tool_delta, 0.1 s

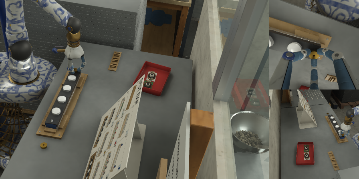R -204 1041 1329, 1 100 -1, 36 0 93, 21, tips 0 -19 146, 16 8 146, -16 9 146. Base. Camera 1110, 6 65 76, 100 -10 0

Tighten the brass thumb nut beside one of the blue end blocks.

R499500499500500556485t500511495i482493491m515490492 B500500500
